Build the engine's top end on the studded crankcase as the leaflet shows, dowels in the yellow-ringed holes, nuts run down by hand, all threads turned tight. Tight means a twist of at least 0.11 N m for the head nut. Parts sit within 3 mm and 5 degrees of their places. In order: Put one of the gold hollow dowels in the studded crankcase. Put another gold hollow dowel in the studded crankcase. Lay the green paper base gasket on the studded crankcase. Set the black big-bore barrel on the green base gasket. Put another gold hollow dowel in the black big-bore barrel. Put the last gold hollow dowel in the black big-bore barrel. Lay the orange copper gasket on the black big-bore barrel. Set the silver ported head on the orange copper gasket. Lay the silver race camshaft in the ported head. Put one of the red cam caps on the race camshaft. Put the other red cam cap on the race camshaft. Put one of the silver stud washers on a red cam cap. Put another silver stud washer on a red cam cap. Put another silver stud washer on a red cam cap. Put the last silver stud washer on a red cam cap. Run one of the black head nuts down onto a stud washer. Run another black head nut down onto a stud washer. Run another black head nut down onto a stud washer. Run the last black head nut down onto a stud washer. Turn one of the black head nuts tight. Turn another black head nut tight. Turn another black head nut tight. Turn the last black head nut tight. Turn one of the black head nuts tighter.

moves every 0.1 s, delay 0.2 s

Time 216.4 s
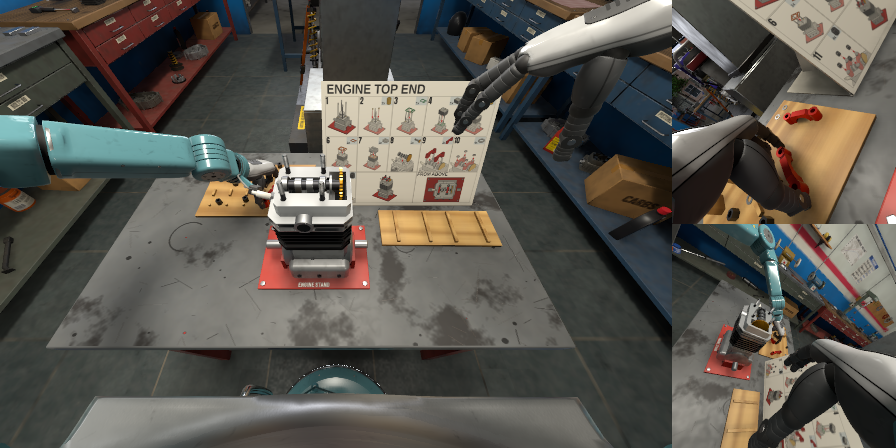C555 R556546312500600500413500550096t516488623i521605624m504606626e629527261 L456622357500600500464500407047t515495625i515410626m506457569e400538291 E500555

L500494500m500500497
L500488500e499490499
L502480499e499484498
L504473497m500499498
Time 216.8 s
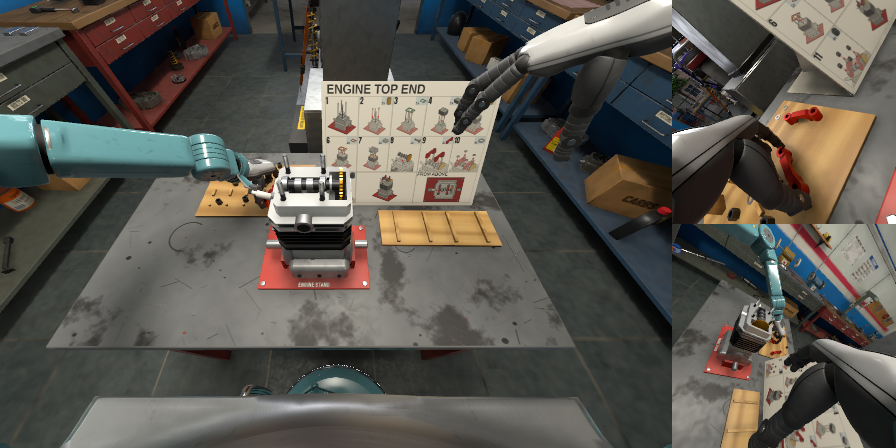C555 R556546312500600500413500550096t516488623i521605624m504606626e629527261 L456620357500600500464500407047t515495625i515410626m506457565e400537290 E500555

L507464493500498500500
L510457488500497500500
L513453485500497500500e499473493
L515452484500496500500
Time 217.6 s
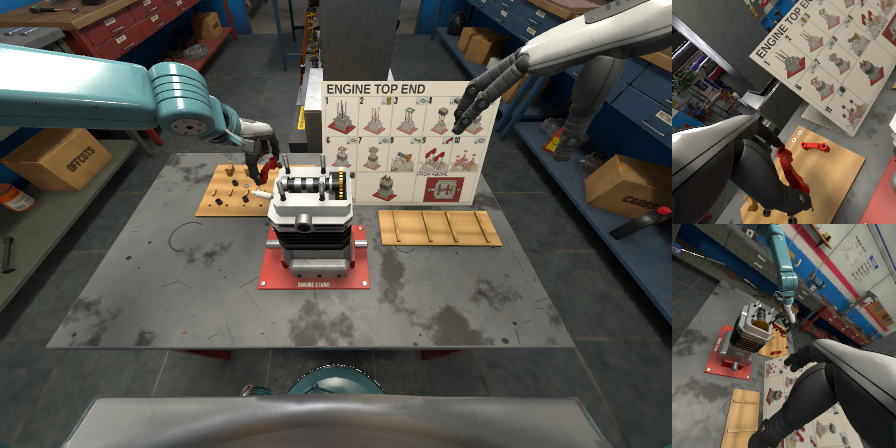C555 R556546312500600500413500550096t516488623i521605624m504606626e629527261 L464589348500600501471501404047t515495625i515410626m506456563e398519285 E500555

L519455479499495500500e511473493
L519456480499495500500e513473493
L519456479500495500500e515473492
L521457478500495500500e517474492
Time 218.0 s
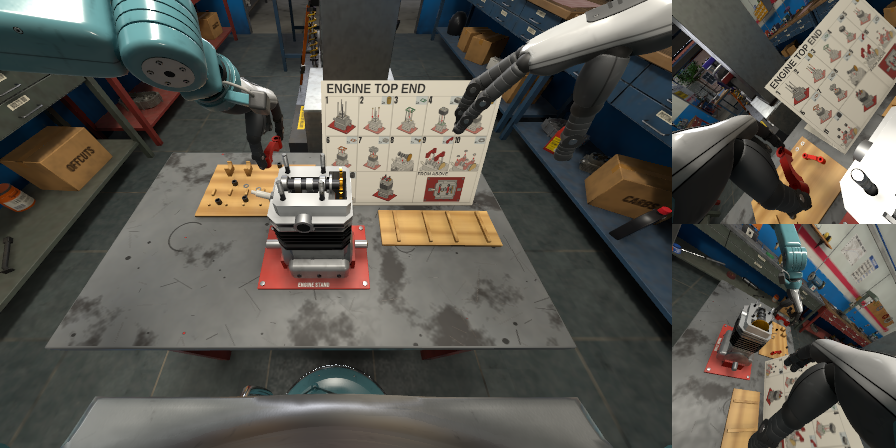C555 R556546312500600500413500550096t516488623i521605624m504606626e629527261 L473566338500600500479501402047t515495625i515410626m506456563e403504281 E500555

L525468473499494500500e522475494
L530482468499493500500e527476496
L532496465500492501500
L532504466500492501500
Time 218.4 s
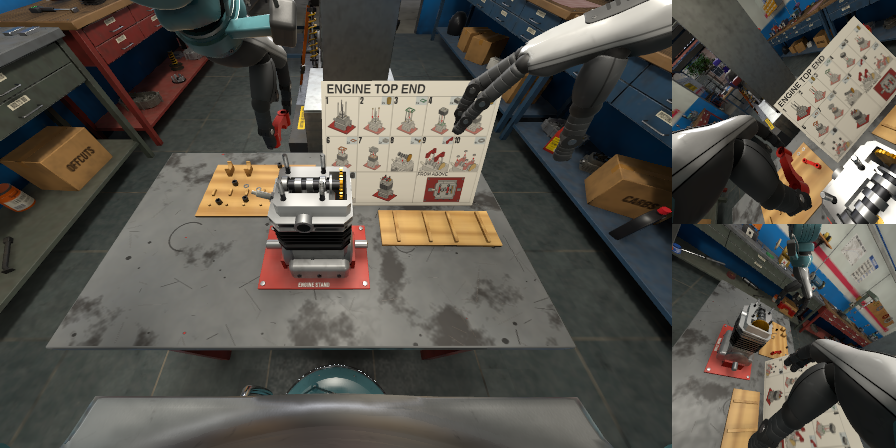C555 R556546312500600500413500550096t516488623i521605624m504606626e629527261 L482552329500600500487500401047t515495625i515410626m506456563e409496279 E500555

L526507472500493500500
L519506480500495499500
L510503489
L503501497499499500500
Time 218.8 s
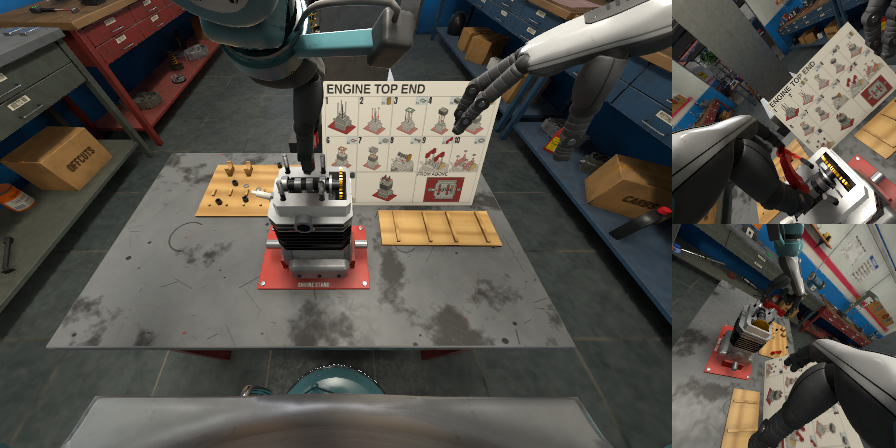C555 R556546312500600500413500550096t516488623i521605624m504606626e629527261 L494552315500600501498501400047t515495625i515410626m506456563e423488279 E500555

L500500500
hold
hold
hold
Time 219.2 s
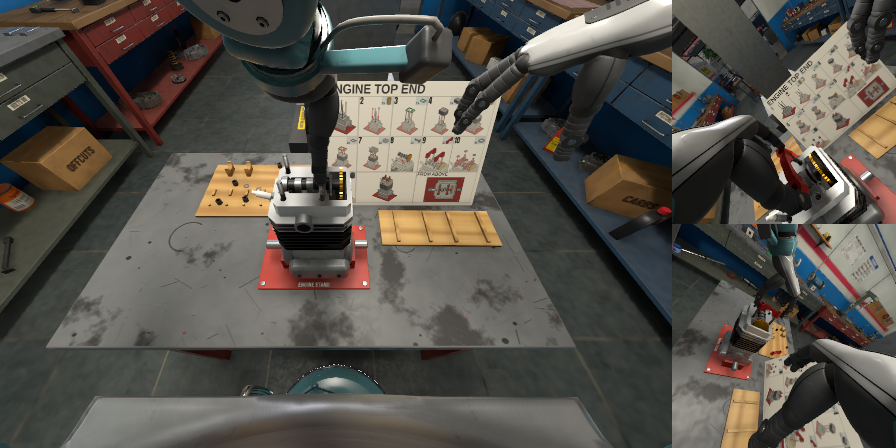C555 R556546312500600500413500550096t516488623i521605624m504606626e629527261 L497553312500600500501500400047t515495625i515410626m506456563e426488279 E500555

hold
L501502500501501500500
L501504500501502501500
L500505500
L500505500
L500507500
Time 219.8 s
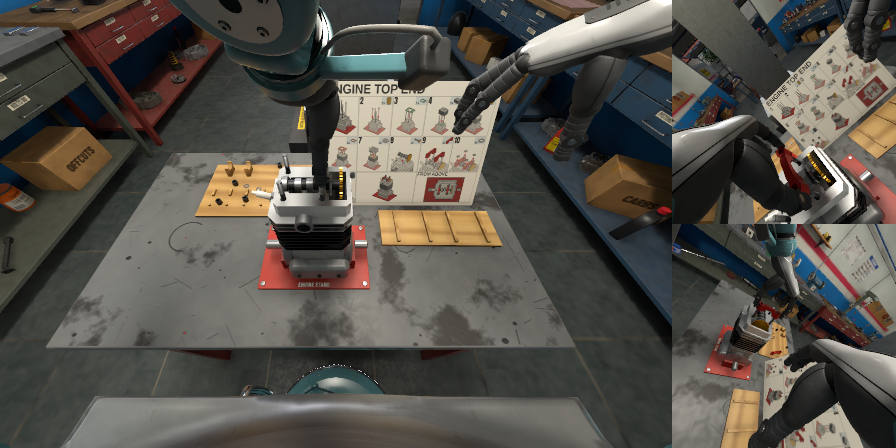C555 R556546312500600500413500550096t516488623i521605624m504606626e629527261 L497554312499600501499501400047t515495625i515410626m506456563e426488279 E500555

L500508500
L500510500e503500501
L500512500
L500512500
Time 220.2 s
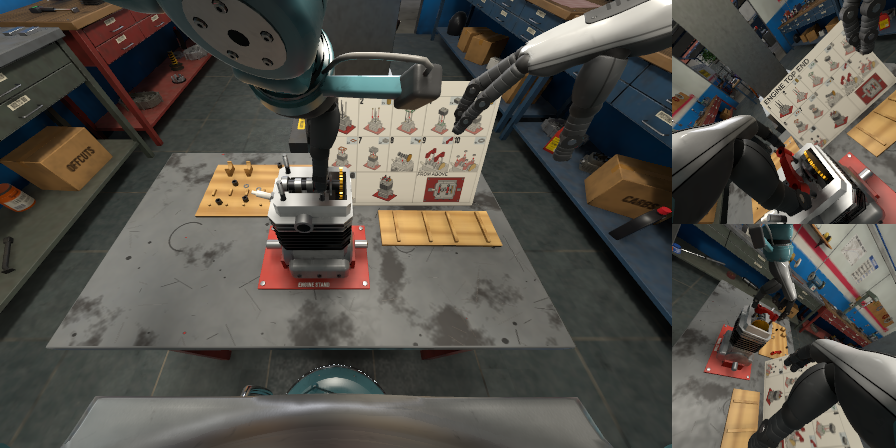C555 R556546312500600500413500550096t516488623i521605624m504606626e629527261 L497557312499600501499501400047t515495625i515410626m506456563e427489280 E500555

L500510500
L500508500
L500506500
hold
